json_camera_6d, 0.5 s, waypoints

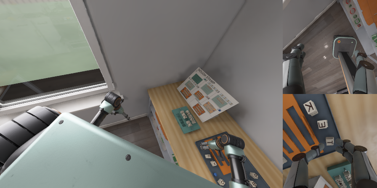R 474 388 685, 0 58 81, -100 -7 4, 29, tips 0 -23 146, 12 22 147, -12 22 147. L -162 167 729, 0 58 81, 92 32 -23, 126, tips 0 75 145, 12 -74 147, -12 -74 147. Base. Camera 844, 0 -58 -81
{"right": {"position": [0.474, 0.388, 0.685], "rotation": [-0.081, 0.809, -0.582, -0.997, -0.068, 0.044], "gripper": 0.029, "thumb": [0.000, -0.023, 0.146], "index": [0.012, 0.022, 0.147], "middle": [-0.012, 0.022, 0.147]}, "left": {"position": [-0.162, 0.167, 0.729], "rotation": [0.391, -0.747, 0.538, 0.921, 0.317, -0.229], "gripper": 0.126, "thumb": [0.000, 0.075, 0.145], "index": [0.012, -0.074, 0.147], "middle": [-0.012, -0.074, 0.147]}, "base": [0.000, 0.000, 0.000]}

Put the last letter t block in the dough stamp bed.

{"right": {"position": [0.475, 0.402, 0.707], "rotation": [-0.078, 0.810, -0.582, -0.997, -0.064, 0.044], "gripper": 0.029, "thumb": [0.000, -0.024, 0.146], "index": [0.012, 0.022, 0.147], "middle": [-0.012, 0.022, 0.146]}, "left": {"position": [-0.162, 0.167, 0.729], "rotation": [0.390, -0.748, 0.537, 0.921, 0.316, -0.229], "gripper": 0.126, "thumb": [0.000, 0.075, 0.145], "index": [0.012, -0.074, 0.147], "middle": [-0.012, -0.074, 0.147]}, "base": [0.000, 0.000, 0.000]}
